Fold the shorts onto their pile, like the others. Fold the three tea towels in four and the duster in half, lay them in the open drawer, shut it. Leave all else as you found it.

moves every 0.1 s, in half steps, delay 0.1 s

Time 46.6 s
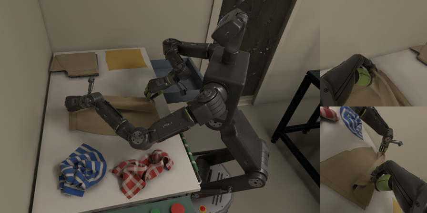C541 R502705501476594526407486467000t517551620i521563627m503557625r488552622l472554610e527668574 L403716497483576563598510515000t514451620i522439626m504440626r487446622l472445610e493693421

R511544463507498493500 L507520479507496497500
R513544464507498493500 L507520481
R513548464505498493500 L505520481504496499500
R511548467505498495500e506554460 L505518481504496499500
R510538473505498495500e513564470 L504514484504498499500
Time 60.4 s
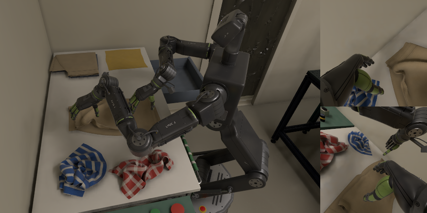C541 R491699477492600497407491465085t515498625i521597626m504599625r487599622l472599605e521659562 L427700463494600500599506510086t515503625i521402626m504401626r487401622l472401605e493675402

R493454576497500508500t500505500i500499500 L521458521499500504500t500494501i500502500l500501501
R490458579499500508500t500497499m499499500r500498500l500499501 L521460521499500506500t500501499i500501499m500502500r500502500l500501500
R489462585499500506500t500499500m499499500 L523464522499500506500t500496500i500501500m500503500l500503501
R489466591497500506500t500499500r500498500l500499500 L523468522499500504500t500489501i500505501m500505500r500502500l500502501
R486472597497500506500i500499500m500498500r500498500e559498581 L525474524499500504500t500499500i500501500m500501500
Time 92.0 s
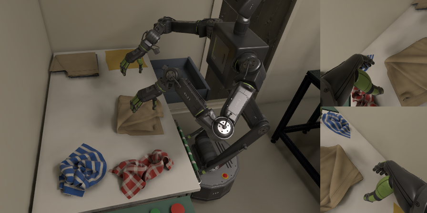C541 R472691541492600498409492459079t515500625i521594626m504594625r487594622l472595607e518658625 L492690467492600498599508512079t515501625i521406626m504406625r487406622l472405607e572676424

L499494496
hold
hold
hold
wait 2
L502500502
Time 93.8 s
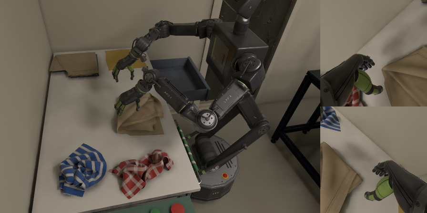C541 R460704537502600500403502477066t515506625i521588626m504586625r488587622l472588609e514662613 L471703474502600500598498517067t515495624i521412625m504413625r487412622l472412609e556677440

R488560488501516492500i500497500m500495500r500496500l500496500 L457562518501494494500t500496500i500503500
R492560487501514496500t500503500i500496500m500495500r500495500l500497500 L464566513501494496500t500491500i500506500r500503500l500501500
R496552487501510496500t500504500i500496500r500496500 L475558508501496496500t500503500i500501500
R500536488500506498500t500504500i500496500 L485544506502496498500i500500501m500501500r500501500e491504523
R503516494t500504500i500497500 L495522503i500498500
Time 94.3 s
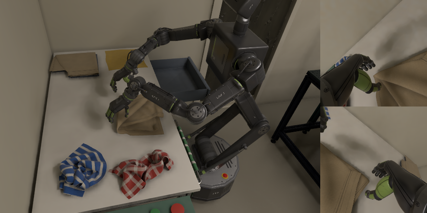C541 R458719534508600501401508489056t515511625i521583626m504580625r488581622l473582609e514668605 L462718478509600501597491521054t515486624i521418625m504416625r487416622l472414609e551679450

Rt500506500i500497500m500498500 Li500499500
R504498501t500500499i500500499m500499500
R502498500t500500499i500499500m500501500 L502498500
R502500500t500498500m500501500
R502504500 L502504500
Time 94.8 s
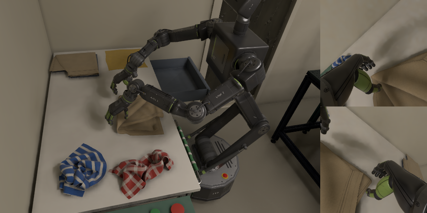C541 R458721534508600501401508490050t515514624i521580625m504579625r488580622l473582609e514669604 L461721479508600502597492522058t515490624i521417625m504417625r487416622l472414609e550679451

R502510498 L502510500
R502516498 L502518502
R502522498 L502522502
R500524498500500498500 L502524502
R500524498 L502524502498500500500
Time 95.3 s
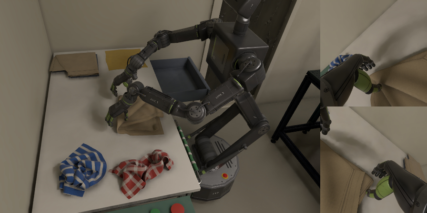C541 R458725533508600501401508490050t515514624i521579626m504579625r488580622l473582609e515671604 L461725479508600502597491522058t515490624i521417625m504417625r487416622l472414609e551681451

R502520498 L502520502
R502514500 L502514502
L502506500
Rt500501500
hold
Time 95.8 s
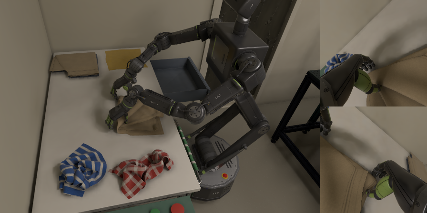C541 R458730533509600501401509490050t515514625i521579626m504579625r488580622l473582609e516673602 L460730479509600501597491522058t515490624i521417625m504417625r487416622l472414609e551683453

hold
hold
Rt499500500
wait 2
R502500500
R502502500 L504500501
R504504501 L504504501
R504506501 L502506500
R502506500 L502504500
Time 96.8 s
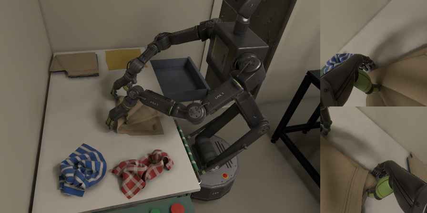C541 R458731533509600501401509490050t515514625i521579626m504579625r488580622l473582609e516674602 L461731479508600501597491522058t515490624i521417625m504417625r487416622l472414609e551683453

R502504500 L504504501
R502504500 L504504501
L502506500
R504502501 L502506500
L504508501
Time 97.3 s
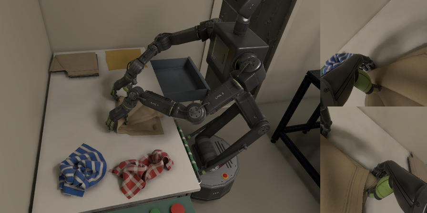C541 R458732533509600501401509490049t515514624i521579626m504579625r488580622l473582609e516674602 L460732479508600501597492522058t515490624i521417625m504417625r487416622l472414609e551684453

R502504500502502500500
hold
R502504500500500500500i500501500
Lt499499500i500499500
hold
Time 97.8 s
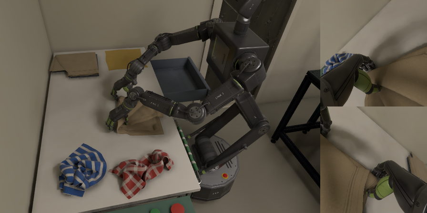C541 R458732533509600501401509490049t514515624i521578626m504579625r488580622l473582609e516674601 L460733479507600501597492522058t515490624i521417625m504417625r487416622l472414609e552684453

Rt501500500
hold
Rt501503500i500498500m500499500r500493500l500493500 Lt500496500i500502500m500501500r500506500l500507500
R504506501t501508499i500495499m500498499 L508508501t501489500i500506500m500503500
R506506501t501517498i500491499m500495499 L510508501t501478497i500511499m500506499
R508504501t502528493i500485497m500492498r500497500 L510508499t503465492i500519498m500510499r500503500l500502500
R508504503t503531491i500484497m500491498r500497500l500498500 L508506499t503467491i500519497m500511498r500505500l500504500
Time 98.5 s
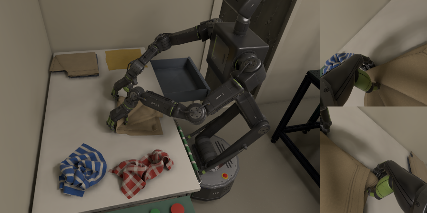C541 R458733533509600501401509490038t515522624i521573625m504576625r488574622l472575609e516675602 L461733480508600501597492522041t515479624i521424625m504421625r487422622l472421609e552684453

R506504503t503530489i500483496m500489498r500495500l500495500 L506506499t502481495i500512498m500509499r500508500l500507500
R506502501t502518494r500494500l500494500 L508504501t500499501i500506500m500506500r500510500l500510500
R506502501t500507499i499492499m500494500r500493500l500493500 L510504501t499508504i500502501r500509500l500509500
R506502503t500502501i499494500m500497501r500494500l500494500 L510504499t499509504i500501501l500505500
R508504503t500498502i500496500r500495500l500495500 L510506499t498512504i500497501m500499501r500500499l500499500
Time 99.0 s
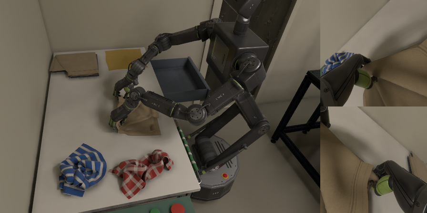C541 R459733533509600501401509490008t516542620i521564624m504566623r488566622l472568609e516675602 L462733480508600501597492522011t517460620i521436624m504432624r487433622l472432609e553685452

R508506503t500497502r500496500l500496500 L510508499t498513504i500496501m500499501r500497500
R508506503t499496502i500497500m500498500r500496500l500496500 L510508499t498513503i500496501l500497500
R510506503 L510508499t499506502i500499500r500504500l500504500
L510508499t500500501i500503500m500501500l500505500
R508506503t500504499i500493498m500496499 L512508500t501490498i500508498m500503499
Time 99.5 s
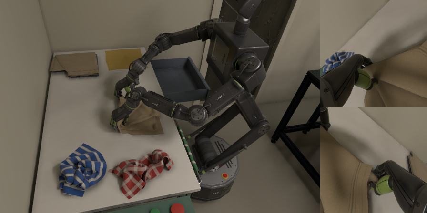C541 R460733533509600501401509490011t516538622i521564625m504565625r488560622l472562609e516675603 L463733480508600501597492522020t516467623i521433625m504431625r487434622l472431609e553685452

R510506501t501510497i500490497m500495499r500499500l500499500 Lt502480493i500514496m500506498
R510506501t502519492i499485495m500492498 L510508499t504469484i499519492m500511496r500502500l500502500
R508506503t503523489i499483494m500491497 L508506499t504470484i499518493m500510497l500502500
R508506503t504530483i499478491m500489496r500498500l500499500 L508506499t504471483i499519492m500509497r500503500l500503500
R508504503l500498500 L510506499t504471482i499520492
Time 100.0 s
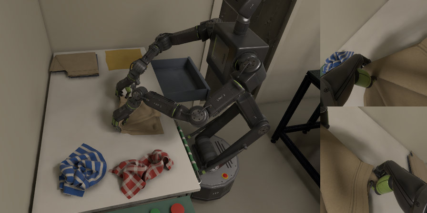C541 R462733533509600501401509490004t516542621i521562625m504561624r488559622l472561609e517675604 L465733481508600501597492522002t516456620i520439624m504437623r487438622l472436609e554686451

R510506503t505531481i498476490m501489495 L510506499t505470482i499522492m501510497r500503500l500503500
R510506501t505531481i497475490m501488495r500498500l500498500 L510506499r500503500
R510504501t504531481 L510506498i502523491r500503500l500502500
R510506501t504533480m499486494r500498500l500498500 L510508498t506469481i502525490m500511496r500503500l500502500
Ri495475489m500486494 Lr500503500l500502500
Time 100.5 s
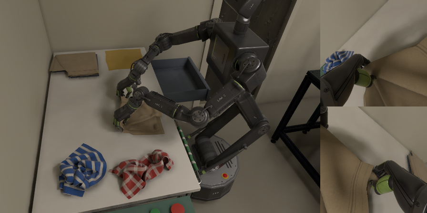C541 R463733533509600501401509490002t516543620i524561625m504561625r488556622l472558609e517675604 L466733481508600501597492522001t516455620i519439625m504439624r487440622l472439609e555687450

Rt505533480r500498500l501498500
Ri497474488 L506508501t503468479i496525489m501511495r500503499l500502500
Ri499473488 Lt503467479m501511495
Rm501486494l500499500
hold
R503508505i500472488 L504506501i495526489
Rt507533480 Ll500501500
Lm500512495r501502500
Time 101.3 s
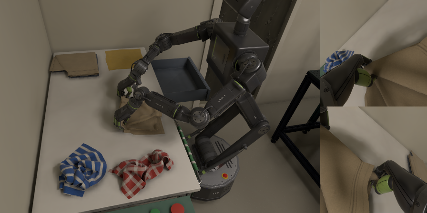C541 R463733533509600500401509490002t514544621i520561626m503560625r488554622l472555609e517676604 L467733481508600501597492522001t519455621i524439625m504440624r487443622l472442609e555687450

Rm501486494r500499500
Rt507534479l500499500 L506508501t503466478
R505500505502500500500 L506500501500500500500i497527488
R507486505501500504500i499471487m502485493 L508486501500500502500
R509466505501500508500 L510466501499502508500r500501500
R512444504498500512500r500499500 L514444502496502512500l500501500
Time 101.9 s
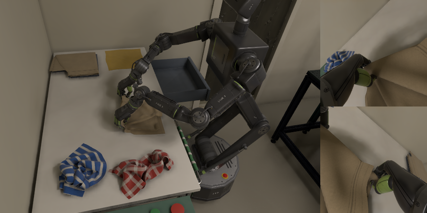C541 R464731533506600501401507490002t515544621i521561626m504560626r488553622l472554609e517675605 L467731481506600501597493522000t517455621i520439626m503441624r488445622l472443609e556687449

R516432502498498514500t506535478 L516432502496502514500
R516430502500498516500 L516430502498502514500
R514432504500498516500 L516432502498500514500
R514434504498500516500e496476516 L516432504498502516500
R516434504498500516500e496476516 L518432505498504516500
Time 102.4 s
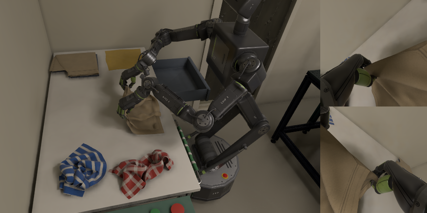C541 R467713534492600500401492489002t516544621i522561626m504560626r488552622l472554609e517671611 L471713482493600499598507520000t517455621i519439626m503441624r488445622l472444609e559685443

R519434505498498516500e496478512 L521434505498504516500
R521432505497498518500e498480514 L524434504495504518500
R524432504497498518500e498480512 L524432504495504518500
R521434505497500518500e497480508 L524434504497504518500
R519436505497500518500 L521436505497504518500
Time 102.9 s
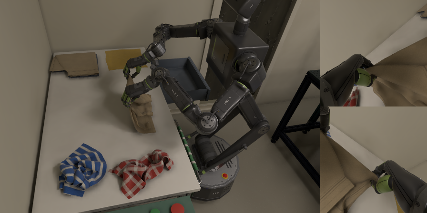C541 R471695535476597497404476488001t516544621i522561626m504560626r488552622l472554609e516665615 L476695483476597496596524516000t517454621i519438626m503441624r488445622l472444609e561682438

R516436504499498518500l500499500 L518436503497504518500e502482484
R510434501499498518500 L512432502497504518500r500501500
R506434501497500518500 L508432501498504516500
R504438501498500516500 L504434501498504516500
R502436500498500516500 L502434500498506516500
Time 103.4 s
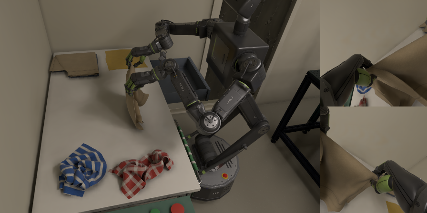C541 R473678536460591495409459488001t516544621i522561626m504561626r488552622l472553609e515659616 L478678483460592495591540511000t518454621i519438626m503441624r488446622l472444609e562678434

R500436500498500516500e494472499 L498434500498506516500i501529487
R496436497498500516500e494472499 L496432497500504516500
R492436497498500516500e494474497 L494432497500504516500
R492444497498500514500 L492440497498504514500
R494456499499500510500 L492456497499504510500
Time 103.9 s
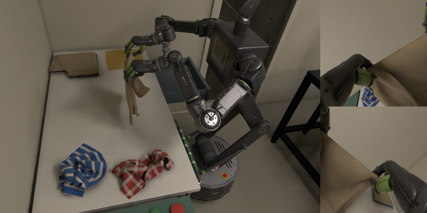C541 R471659535446584493417445489001t516545621i522561626m504561626r488552622l472553609e513651615 L476658482446584496584554506000t518454621i519438626m503441624r488446622l472444609e559672432

R496472499499500508500 L496470499499502508500
R500486500 L500486500
R502496500
hold
hold
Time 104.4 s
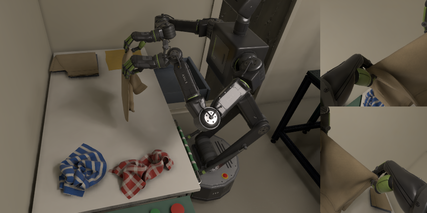C541 R470656535443582493419443489001t516545621i522561626m504561626r488552622l472553609e513650615 L475655482443582496582557505000t518454621i519438626m503441624r488446622l472444609e559671432

hold
hold
hold
hold
hold
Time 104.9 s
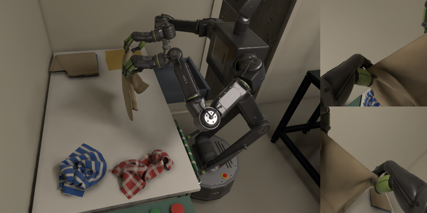C541 R470656535443582493419443489001t516545621i522561626m504561626r488552622l472553609e513650615 L475655482443582496582557505000t518454621i519438626m503441624r488446622l472444609e559671432

hold
hold
hold
hold
hold
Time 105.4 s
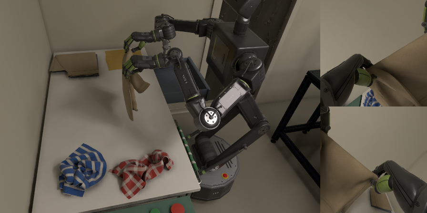C541 R470656535443582493419443489001t516545621i522561626m504561626r488552622l472553609e513650615 L475655482443582496582557505000t518454621i519438626m503441624r488446622l472444609e559671432

hold
hold
hold
hold
hold
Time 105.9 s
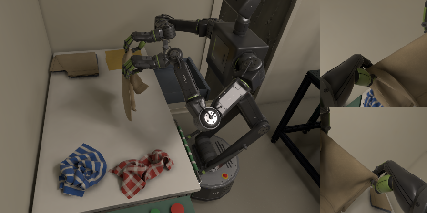C541 R470656535443582493419443489001t516545621i522561626m504561626r488552622l472553609e513650615 L475655482443582496582557505000t518454621i519438626m503441624r488446622l472444609e559671432

hold
hold
hold
hold
hold
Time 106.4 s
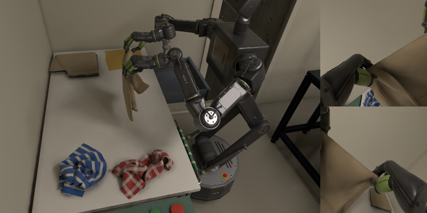C541 R470656535443582493419443489001t516545621i522561626m504561626r488552622l472553609e513650615 L475655482443582496582557505000t518454621i519438626m503441624r488446622l472444609e559671432

hold
hold
hold
hold
hold
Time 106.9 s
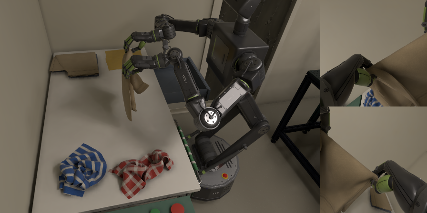C541 R470656535443582493419443489001t516545621i522561626m504561626r488552622l472553609e513650615 L475655482443582496582557505000t518454621i519438626m503441624r488446622l472444609e559671432

hold
hold
hold
hold
hold
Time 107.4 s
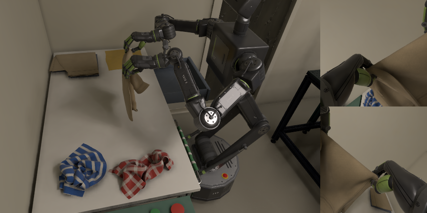C541 R470656535443582493419443489001t516545621i522561626m504561626r488552622l472553609e513650615 L475655482443582496582557505000t518454621i519438626m503441624r488446622l472444609e559671432

hold
hold
hold
hold
hold
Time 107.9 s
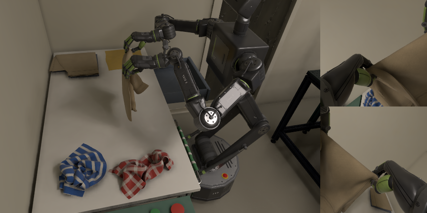C541 R470656535443582493419443489001t516545621i522561626m504561626r488552622l472553609e513650615 L475655482443582496582557505000t518454621i519438626m503441624r488446622l472444609e559671432

hold
hold
hold
hold
hold
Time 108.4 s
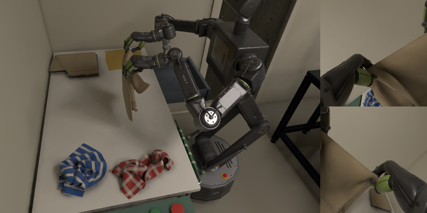C541 R470656535443582493419443489001t516545621i522561626m504561626r488552622l472553609e513650615 L475655482443582496582557505000t518454621i519438626m503441624r488446622l472444609e559671432

hold
hold
hold
hold
hold
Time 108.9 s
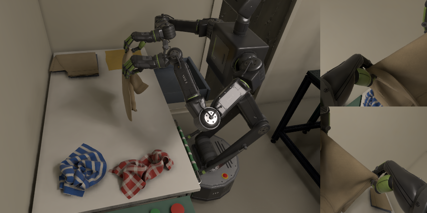C541 R470656535443582493419443489001t516545621i522561626m504561626r488552622l472553609e513650615 L475655482443582496582557505000t518454621i519438626m503441624r488446622l472444609e559671432

hold
R512494488 L504494488
R522492473500498502500 L506492473
R532490458500494502500 L508490457502498502500e524492473
R540490447500492502500 L512488447501496504500
R543488442500494502500e488490444 L510486443499496504500
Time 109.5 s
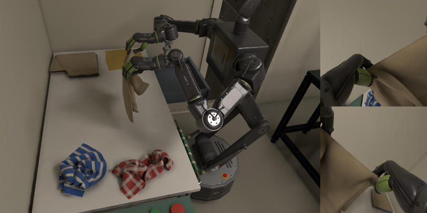C541 R473655529443582491419442487001t516545621i522562626m504561626r488552622l472553609e511650610 L475654477443582496582557506000t518454621i519438626m503441624r488446622l472444609e562670429

R541488441499494504500e488488442 L510490443500496502500
R541490441499494504500e490492444 L510490445499496504500
R541494443500492502500e494498443 L510492447t504467479
R539486443497492504500e499492439 L508484445499496504500
R539496443498494502500e501498439 L510496447500496502500
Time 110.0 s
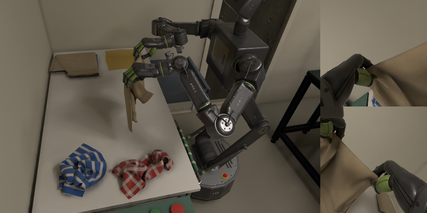C541 R484653512442580487422440482001t516545621i522562626m504561626r488552622l472553609e509648593 L477651461440580494580560508000t518454621i519438626m503441624r488446622l472444609e572669420

R539496443498494502500e503494440 L510494447499496504500m502511495
R539496443499492504500e504496444 L508496449499496504500
R539496443499492504500e506498444 L508496449500496502500
R537496443500492502500e510498443 L510494449500496502500
R537496443498492502500e512492445 L508496449500494502500
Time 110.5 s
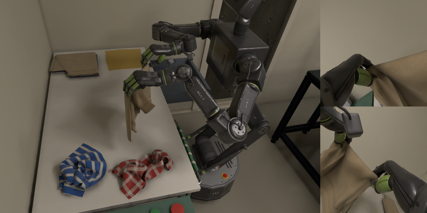C541 R494652495441579483424438478001t516545621i522562627m504561626r488552622l472553609e510646577 L479651446439579492578562511000t518454621i519438626m504441625r488446622l472444609e581668415

R537496443498492502500e514490445 L508496449500494502500
R535500442500492502500e516478448 L507502451500494502500
R537496443498492502500i497469486m500484493e517454454 L508496449
R537496443498492502500e518444458 L508494449498494502500
R537498443500492502500e525446453 L507498451498494502500i500529487
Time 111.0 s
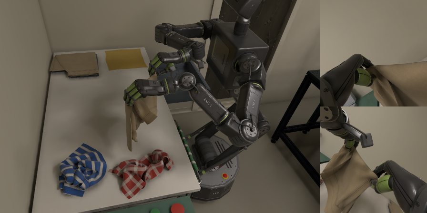C541 R503652477441578478427437473001t517545621i522563627m504560626r488552622l472553609e514640562 L481651432438578490576563514000t519454621i520438626m505440625r488446622l472444609e590665411

R535496440498490502500e529448452 L506496448500494502500
R534498444498490502500r500499499e529464456 L505498450500494502500
R529496456e524484463 L504498460500494502500
R523496469498494502500 L502498472m500513494
R514496488 L500496484
